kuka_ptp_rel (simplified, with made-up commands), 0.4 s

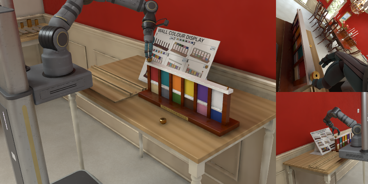R joints -19 46 -56 86 3 78 111, 420 -222 991, 1 0 -100, -79 -61 0, 43, tips 11 11 104, 20 67 106, 5 67 105. Torso joints 579. Base. Camera -530 -1346 1461, 56 72 -41, 78 -63 -5

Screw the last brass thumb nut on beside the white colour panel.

PTP_REL {A1 -0.96, A2 -10.96, A3 -2.23, A4 15.56, A5 -11.35, A6 -24.51, A7 -19.57}
GRIP(60.5)
SET_thumb({thumb_x -0.1, thumb_y -1.4, thumb_z 0.5})
SET_index({index_x 0.1, index_y 2.5, index_z 0.0})
SET_middle({middle_x 0.0, middle_y 2.3, middle_z 0.1})
